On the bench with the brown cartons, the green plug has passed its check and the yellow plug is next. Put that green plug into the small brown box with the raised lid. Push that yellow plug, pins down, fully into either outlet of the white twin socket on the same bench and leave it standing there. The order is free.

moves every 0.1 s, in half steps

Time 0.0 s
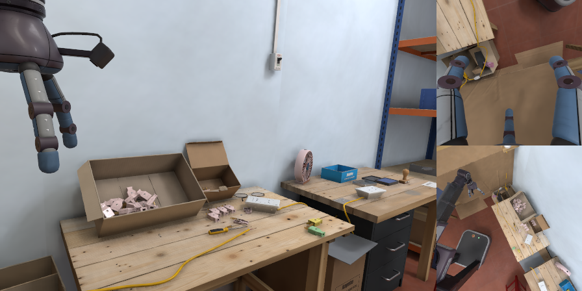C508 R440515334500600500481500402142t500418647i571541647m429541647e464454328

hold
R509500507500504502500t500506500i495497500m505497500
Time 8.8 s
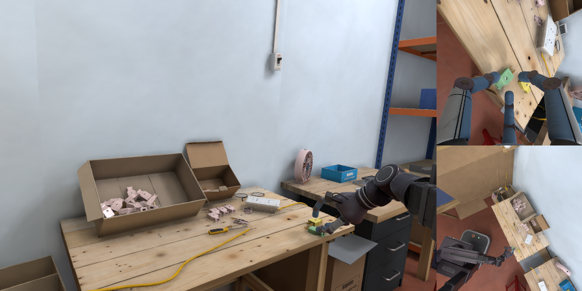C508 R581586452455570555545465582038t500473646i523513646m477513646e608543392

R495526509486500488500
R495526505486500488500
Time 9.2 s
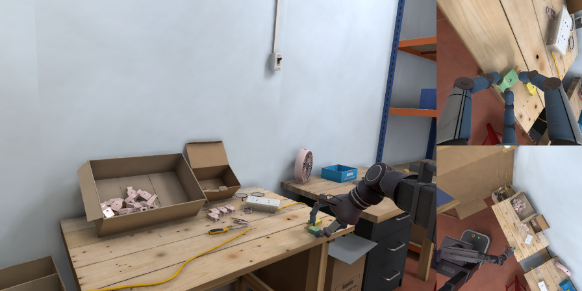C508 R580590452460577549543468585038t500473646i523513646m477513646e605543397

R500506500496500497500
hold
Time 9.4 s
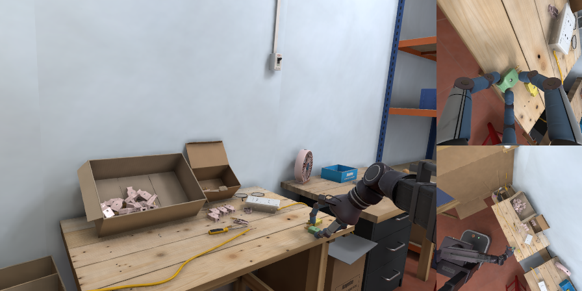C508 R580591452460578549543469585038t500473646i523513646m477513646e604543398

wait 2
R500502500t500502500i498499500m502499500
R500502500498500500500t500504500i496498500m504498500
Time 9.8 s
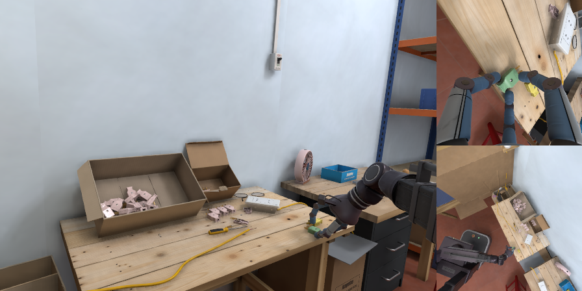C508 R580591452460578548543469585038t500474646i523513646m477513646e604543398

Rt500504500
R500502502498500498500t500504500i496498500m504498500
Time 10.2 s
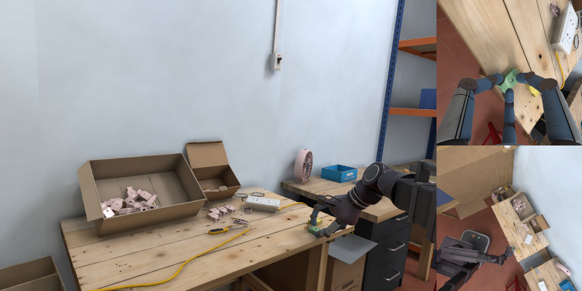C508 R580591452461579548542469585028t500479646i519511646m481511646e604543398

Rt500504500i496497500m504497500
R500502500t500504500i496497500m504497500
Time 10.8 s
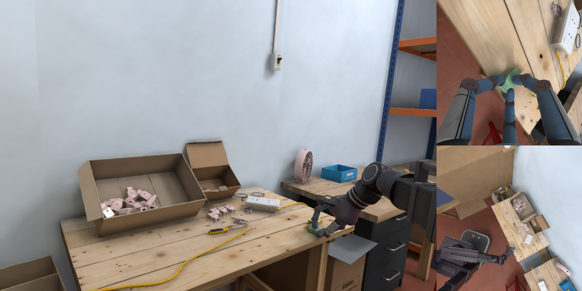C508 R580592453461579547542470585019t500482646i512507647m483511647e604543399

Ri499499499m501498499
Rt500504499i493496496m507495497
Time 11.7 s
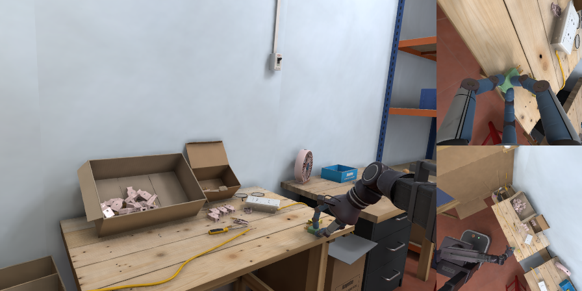C508 R580591452461579547542470585014t500482645i509505645m485509646e604542398

R500446500t500509496i489494494m512492493e500450500
R500440500t500507498i497498499m509492495e500442500
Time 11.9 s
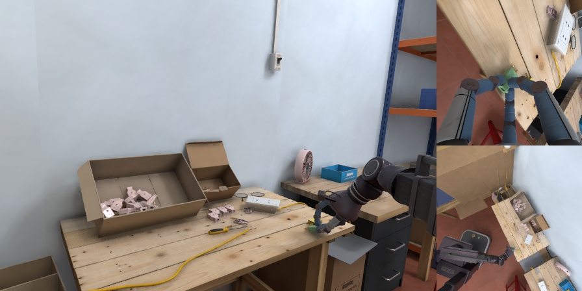C508 R580587452461579547542470585010t500483645i505503643m486509646e604538398

R500444500i499500500e500444502
R500460500t500507497e500458502
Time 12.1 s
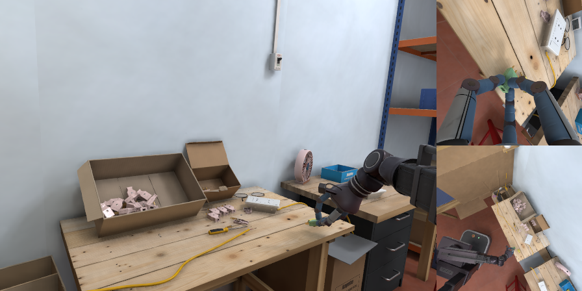C508 R580582452461579547542470585010t500483646i505503643m486510646e604533398

Rm508491494
hold
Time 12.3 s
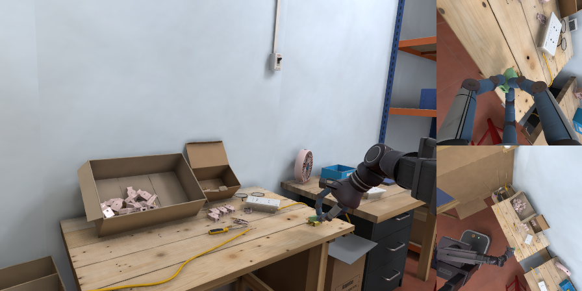C508 R580579452461579547542470585010t500483645i505503643m486510646e604531398

hold
R487496506502500500500i500499500m508490495
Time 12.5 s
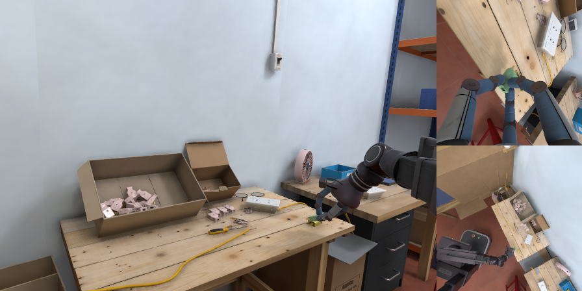C508 R580579452461579547542470586010t500483645i505503643m486510646e604531398

R472490516508498503500
R445480531513498506500m508489494
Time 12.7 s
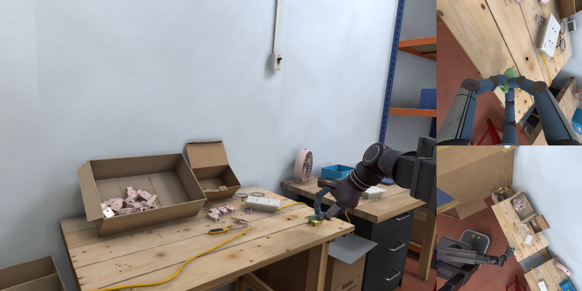C508 R578579453461579548542469585010t500483645i505503644m486509646e603531399

R423472544519498511500
R406466556521500511500
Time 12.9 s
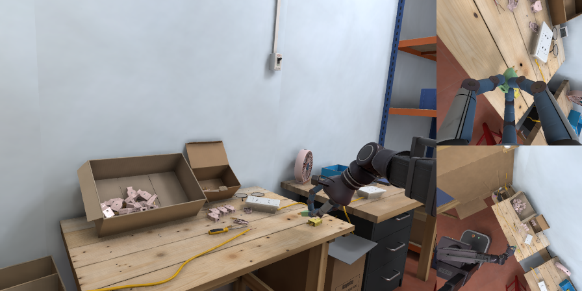C508 R573577457459575552542466584010t500483645i505503644m486509646e599531400

R397464562521500511500i500501500m508489494
R396466566521500511500
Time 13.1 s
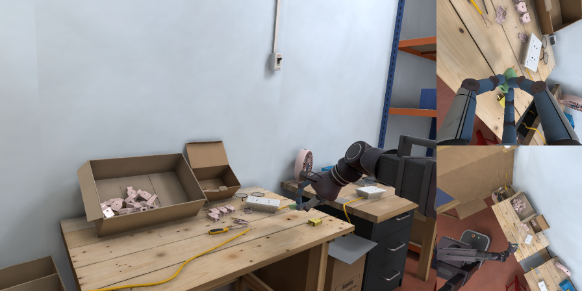C508 R564574462457571556543462582010t500483645i505503644m486509646e593530403

R396468566519500511500
R400470567517502510500t499508496i501501501
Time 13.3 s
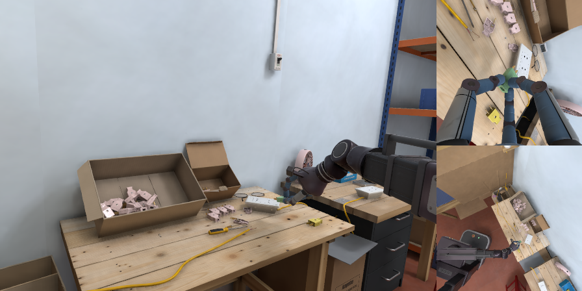C508 R558572467455567559544459580011t500483645i505503644m485508646e587531406

R400472569515502510500
R404476570513502508500
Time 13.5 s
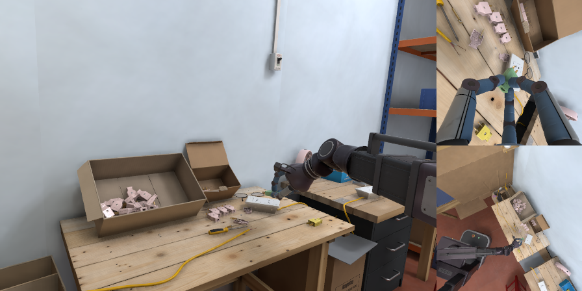C508 R547569474453562563546457577011t500483645i506504644m485508646e581531411

R405478572511502508500
R409482572507504507500
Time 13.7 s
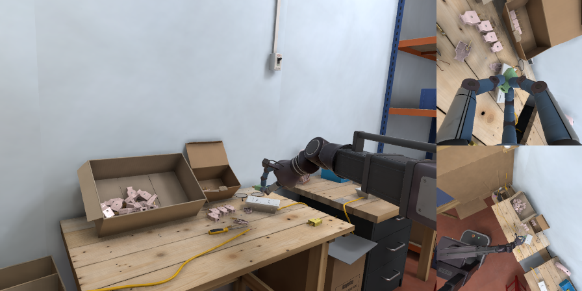C508 R539567480452559565548455575011t500483645i506504644m485508646e574531416

R411486575505504507500t499508496i501500500m509489493
R413490575503504505500
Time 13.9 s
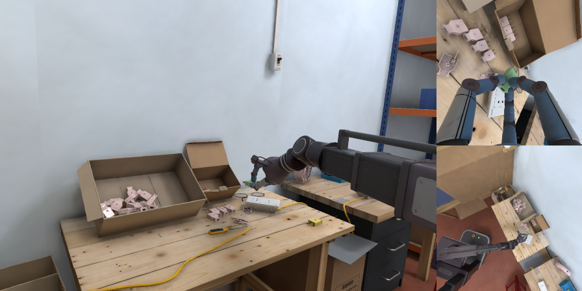C508 R532566486452557567550455574011t500483645i506504644m485508646e568531421

R417492575503506505500
R419494576501506504500t500506498i496498498m507493496
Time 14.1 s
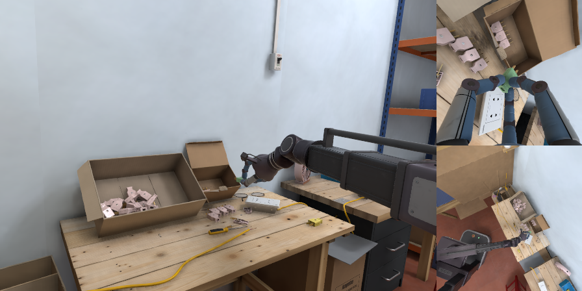C508 R525565493452556568551455573011t500483645i507504644m485508646e561531427

R425494576499506506500t500504499i498499499m506494497
R427498575495506505500i501500500m505494497
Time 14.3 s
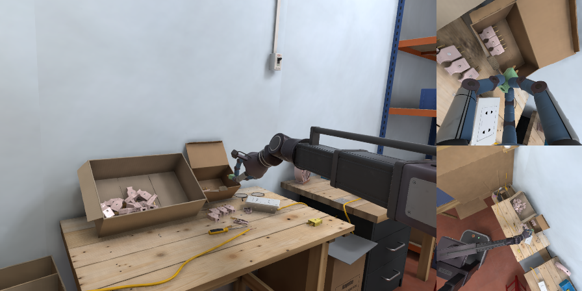C508 R520565498453555569553455572011t500483645i506503644m486509646e555531433

R433504574493506505500t500506497i500500499m506492495
R445522565486506498500t500508496i496497497m509492494
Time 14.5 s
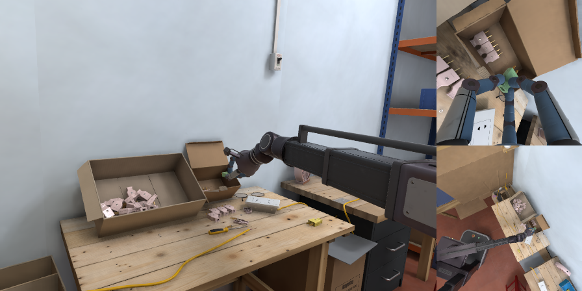C508 R512565506453556569555458572011t500482646i506503644m486509646e550530440

R458538555481502489500t500505498i498499499m505494497
R470548542476500483500i501500501m506493497
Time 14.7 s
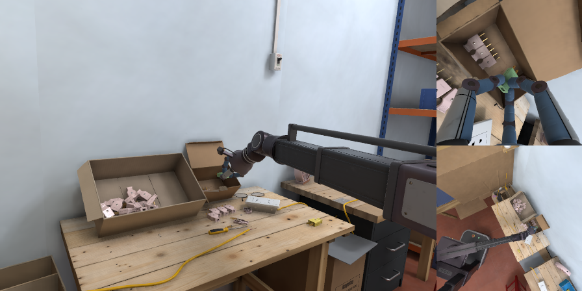C508 R508567511455560566555460573011t500483645i505503643m485509646e545531447

R477548533474500482500t500506497i499500500m507492495
R482546526474500482500t500508496i497498498m509491494
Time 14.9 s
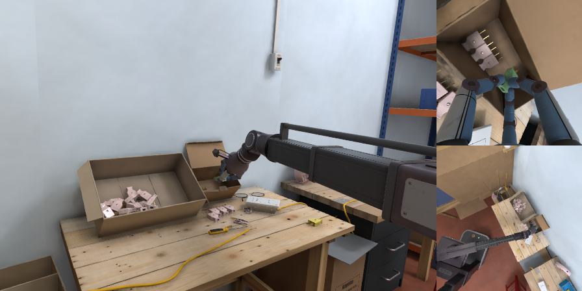C508 R506572514458567562553463576011t500483646i506503643m486509646e541531453

R485542520474500482500
R490534515480500485500
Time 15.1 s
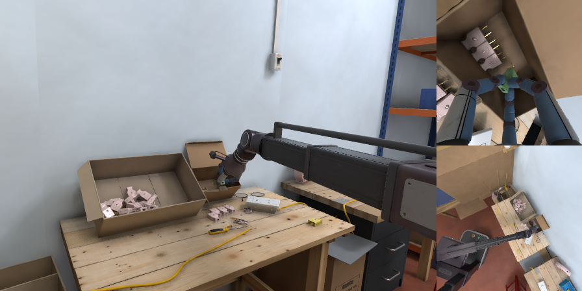C508 R505576516462573557551466579010t500483645i505503643m486509646e538531458

R493524509485500490500
hold
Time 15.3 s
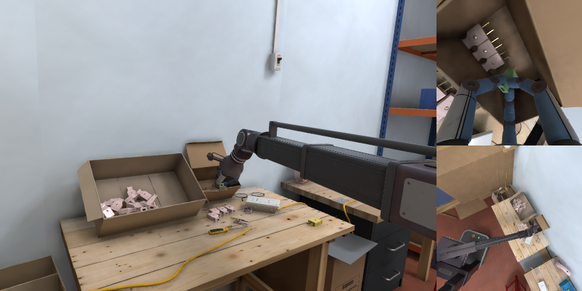C508 R504578517465577553550468580010t500483645i505503643m486509646e536531461

hold
hold
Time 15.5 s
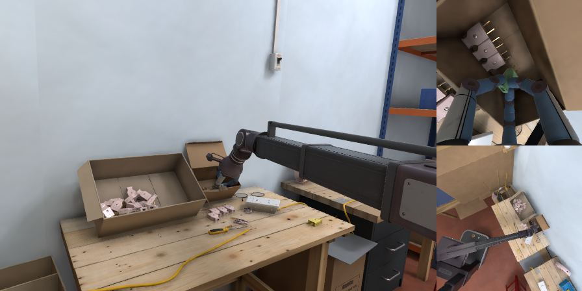C508 R504579517465578552550469581010t500483645i505503643m486509646e535531462

hold
hold
Rt500494500i504502502m496502500
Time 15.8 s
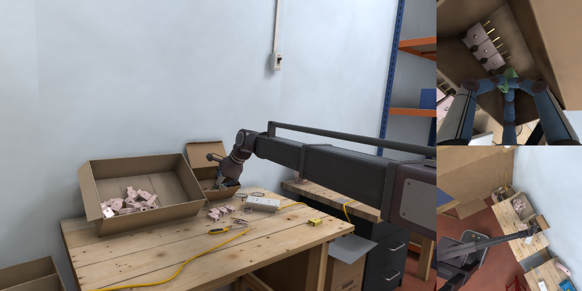C508 R504579517465578552550469581010t500483645i505503643m486509646e535531462

Rt500496498i506503502
Rt500495498m496502499
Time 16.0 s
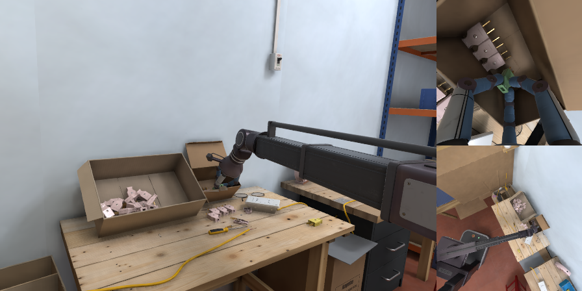C508 R504579517465578552550469581018t500479644i509505645m483510645e535531462

Rt500493500i503502501m496502499
Rt500495502i500500501m495503501
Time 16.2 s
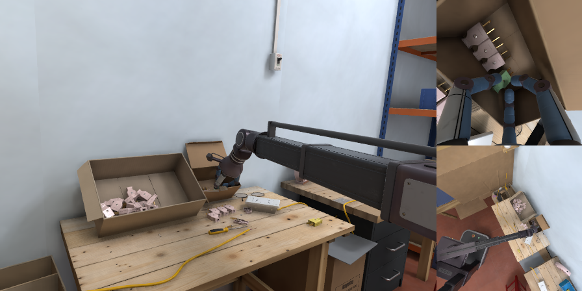C508 R504579517465578552550469581023t500475644i510506645m481511645e535531462

Ri498499501
Rt500499502
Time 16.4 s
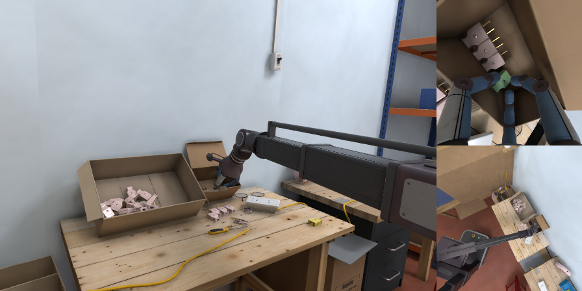C508 R504579517465578552550469581026t500474645i510505646m479512646e535531462

Rt500500501
Ri499500501
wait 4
R500496498502500500500t500501500i512507499
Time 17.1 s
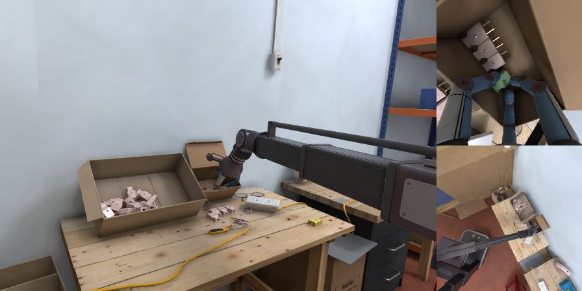C508 R504579517465578552550469581025t500474646i509505647m478513646e535531462

R503490496506500503500t500499500i515509499m499501500
R505478491513500508500i513508500
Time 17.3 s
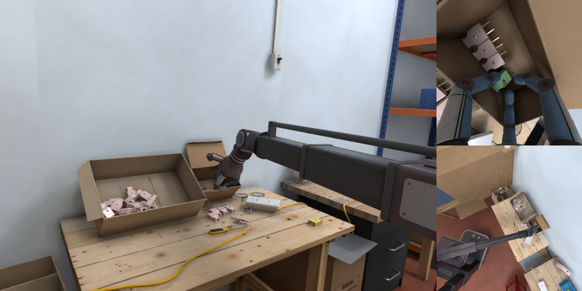C508 R504578516464577553550468580033t500474646i518511646m477513646e535531461

R510468485518500513500
R515458478524500517500
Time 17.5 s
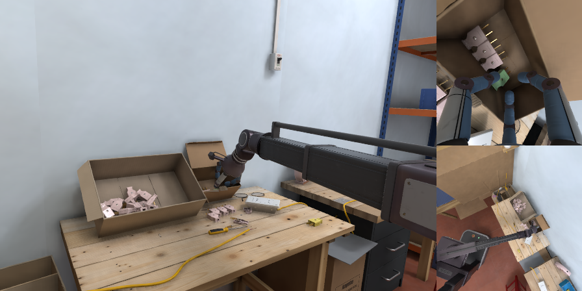C508 R505575515462572557552465578037t500473646i522513647m477514646e537531458

R520452472526500518500
R525448465528500520500i501500500
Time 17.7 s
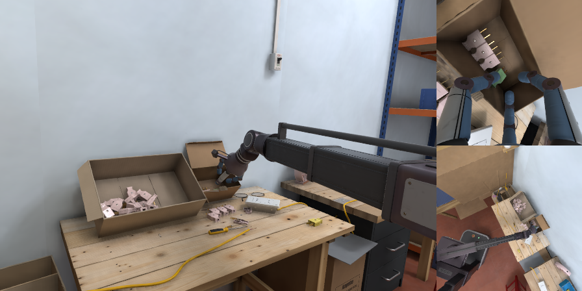C508 R507571513458566563553462576038t500473646i523514647m477514646e541531453

R530448458528500518500
R545460450523494511500
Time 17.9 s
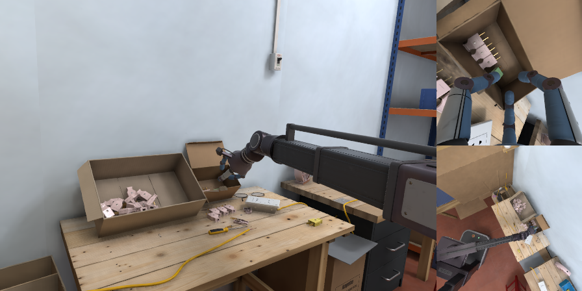C508 R509566510455558567556459572038t500473646i523513647m477514646e545531446

R564476442516488502500
R581492438508482497500
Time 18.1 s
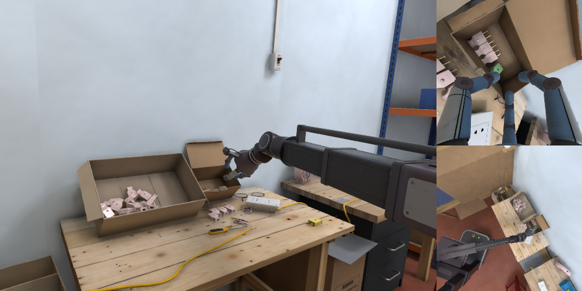C508 R515565505452555568553456573038t500473646i523513647m477514646e550531440

R587500437502480498500
R593504440496476499500
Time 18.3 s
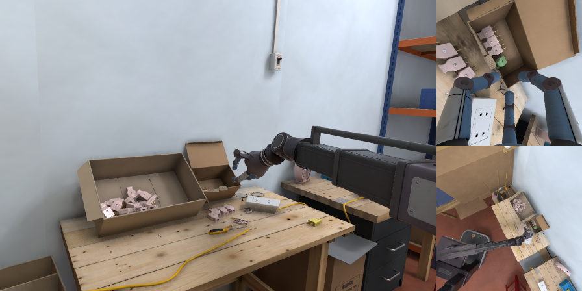C508 R522565499448555566548455575038t500473646i523513647m477514646e559531436

R596506445494470501500
R600508447494462499500
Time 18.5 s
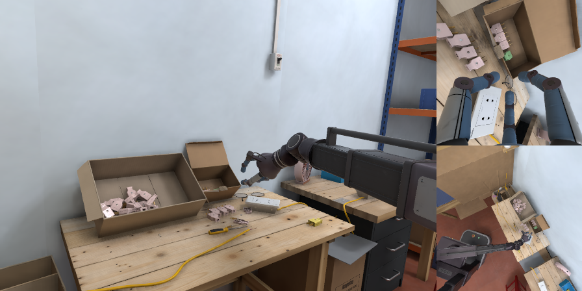C508 R530565494443556560542457580038t500473646i523513647m477514646e568531433

R604512450492456497500
R606514452495448493500
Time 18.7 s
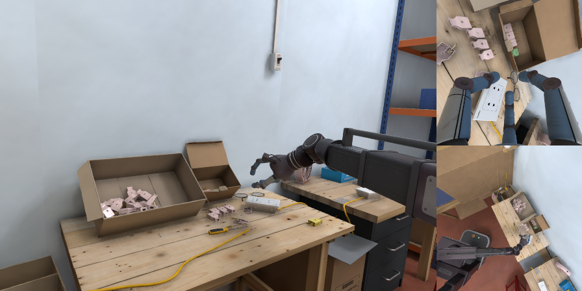C508 R538566490436558551530458586038t500473646i523513647m477514646e579531433

R609518456495440489500
R610520461498432486500
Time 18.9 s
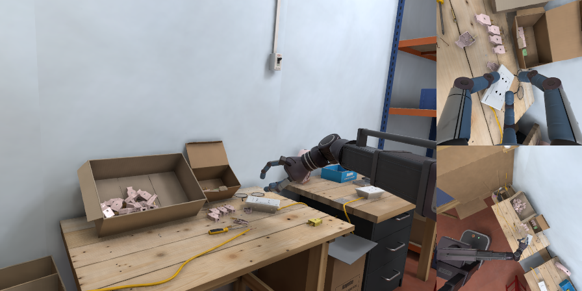C508 R547568485430560539514458590038t500473646i523513647m477514646e590531436

R612522465500426484500
R611524469500424482500
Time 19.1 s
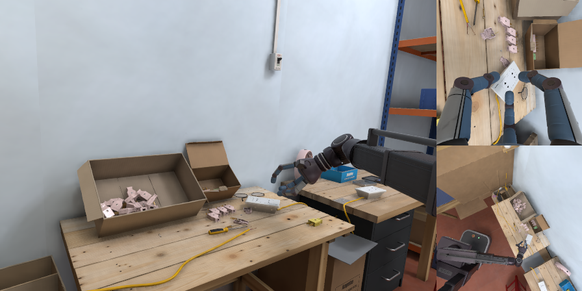C508 R557569482426563524493458590038t500473646i523513647m477514646e600531441

R609526473500422482500
R606528476499420480500
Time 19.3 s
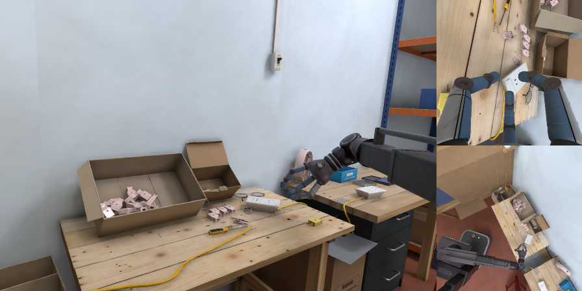C508 R563571479426566511476458588038t500473646i523513647m477514646e608530447

R602530480499420480500
R593530485497426481500
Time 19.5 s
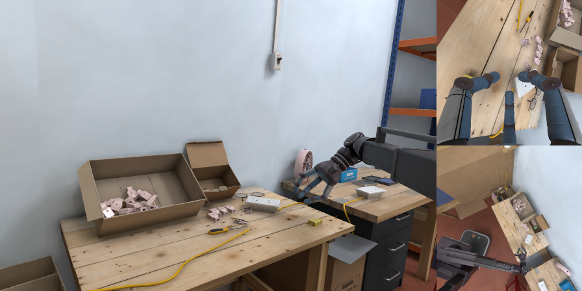C508 R574574476430571491450461577038t500473646i523513647m477514646e614530455

R583526487497434481500
R562520492496450483500
